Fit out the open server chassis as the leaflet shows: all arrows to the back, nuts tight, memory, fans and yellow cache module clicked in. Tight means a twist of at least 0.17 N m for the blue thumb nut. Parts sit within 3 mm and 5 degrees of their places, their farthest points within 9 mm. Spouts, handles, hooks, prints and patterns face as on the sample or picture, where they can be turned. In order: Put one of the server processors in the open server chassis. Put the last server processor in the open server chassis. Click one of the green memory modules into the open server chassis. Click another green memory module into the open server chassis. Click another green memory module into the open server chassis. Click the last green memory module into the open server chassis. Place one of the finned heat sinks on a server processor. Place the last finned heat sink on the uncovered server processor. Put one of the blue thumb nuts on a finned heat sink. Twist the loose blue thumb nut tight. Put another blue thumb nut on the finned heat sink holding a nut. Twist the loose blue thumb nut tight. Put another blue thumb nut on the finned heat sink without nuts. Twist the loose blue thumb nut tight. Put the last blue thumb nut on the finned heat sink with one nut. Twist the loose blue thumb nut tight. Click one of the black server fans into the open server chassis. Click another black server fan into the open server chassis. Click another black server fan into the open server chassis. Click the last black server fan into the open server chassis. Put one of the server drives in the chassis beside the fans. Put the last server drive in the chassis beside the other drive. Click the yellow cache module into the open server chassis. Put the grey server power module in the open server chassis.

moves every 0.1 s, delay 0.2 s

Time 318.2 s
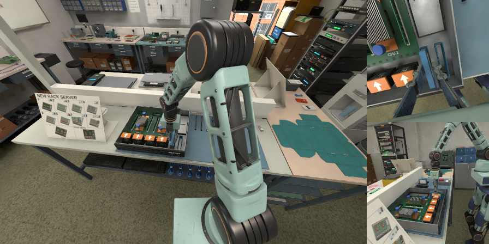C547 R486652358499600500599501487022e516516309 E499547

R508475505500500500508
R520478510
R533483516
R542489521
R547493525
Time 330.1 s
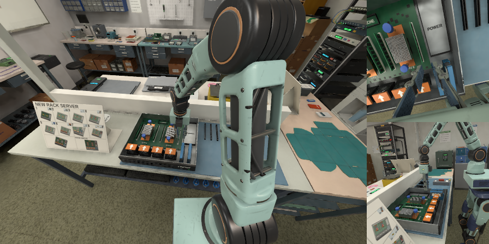C547 R499640356499600500599501487032e525508299 E499547

R549497477500502500500
R550498477499503500500
R551500477
R550500477499502499500
R550500477500503499500
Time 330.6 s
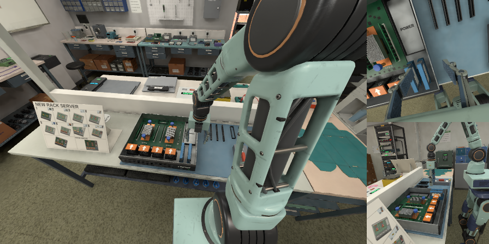C547 R523638344499600501598501482081e534502287 E499547

R550500477500503499500
R551500477499502499500
R550500478499502499500
R550500478499502499500
R550500477499502499500
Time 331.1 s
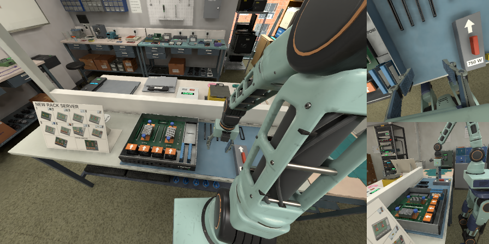C547 R550638332499600500598501478081e540499278 E499547

R551500476500502499500
R551501477500503499500
R551501477499503499500
R551504477499502499500
R550507478499502499500
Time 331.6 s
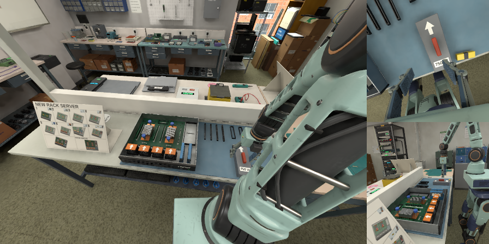C547 R577638319499600501597502474081e545499274 E499547

R545512480499502499500
R539516483
R529520487500501499500
R518522492
R509518496
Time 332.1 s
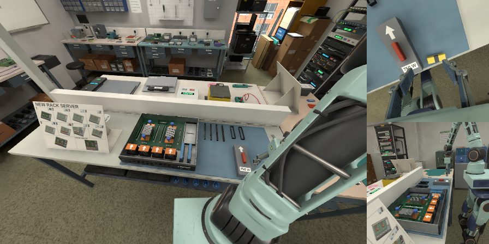C547 R601643307498600500596502471081e558503279 E499547

R503512499
hold
R500502500
R500500500
hold
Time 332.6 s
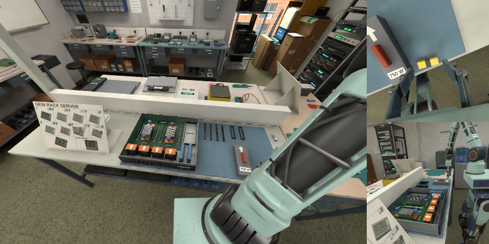C547 R606651305499600500595501470081e566507283 E499547

hold
hold
hold
R501500499
hold
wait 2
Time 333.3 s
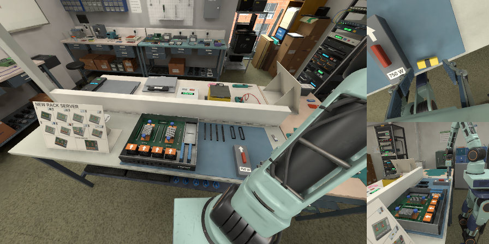C547 R607651305499600500595501470081e566507283 E499547

R499506500
R499511500
R499513500
R500510500
R500506500
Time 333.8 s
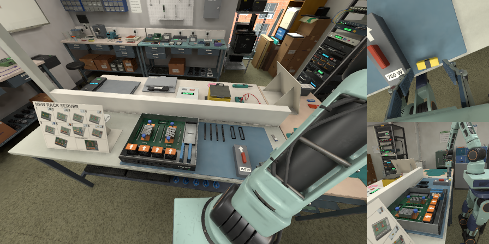C547 R606654305499600500595501470081e567508284 E499547

hold
hold
hold
R500504500
R500509500
R500511500
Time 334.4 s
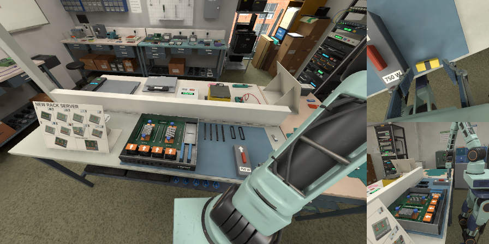C547 R606656305499600500595501470081e569509286 E499547

R500509500500501499500
R500505500
R499502500500500500500
hold
R501500500
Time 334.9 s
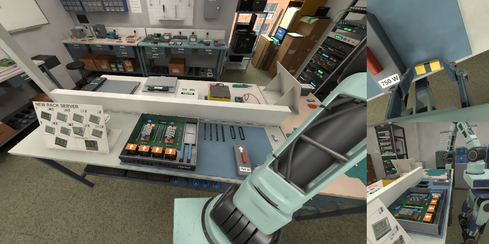C547 R606660305500600500595500469081e572511288 E499547

R501500500500500500474
hold
hold
hold
hold
